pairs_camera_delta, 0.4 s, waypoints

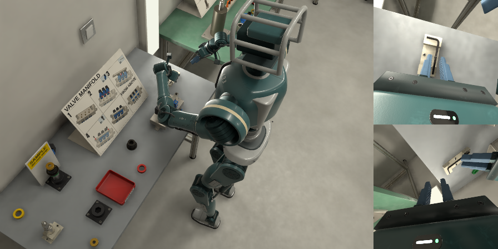R 44 -341 1810, -60 38 71, -61 36 -71, 25. L -75 -254 1808, 23 5 97, 87 43 -22, 20. Base. Camera 1419, 7 -54 -84

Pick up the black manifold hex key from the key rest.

R: position x=+0 y=+0 z=+0 rotation rx=+0.0 ry=+0.0 rz=+0.0 | L: position x=+3 y=+7 z=+19 rotation rx=+0.4 ry=-0.2 rz=+0.2 grip=-20 | base forward=+0 left=+0 turn_left=+0.0
